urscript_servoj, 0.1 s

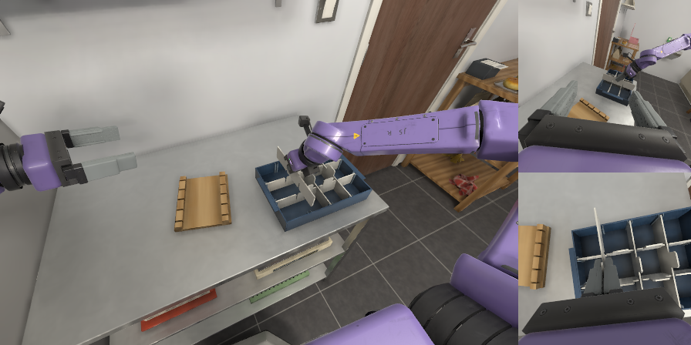R joints 148 56 26 123 68 54 43, 521 -267 127, 49 4 -87, 7 -100 0, 7. L joints 164 -14 -18 118 130 -106 88, 500 120 338, 34 -91 -26, -93 -36 3, 94. Torso joints 711. Base. Camera 125 -26 605, 64 -22 -74, -32 -95 0
servoj([2.5761, 0.9736, 0.4457, 2.1535, 1.1808, 0.9373, 0.7574]) # right
rq_move(237) # right
servoj([2.8632, -0.2515, -0.3164, 2.0575, 2.2681, -1.8515, 1.5315]) # left
rq_move(0) # left
set_torso([0.711])
set_base([0.000, 0.000, 0.0000])

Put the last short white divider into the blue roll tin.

servoj([2.5319, 0.9688, 0.4416, 2.1515, 1.1349, 0.9065, 0.8048]) # right
rq_move(255) # right
set_base([0.000, 0.000, -0.0001])
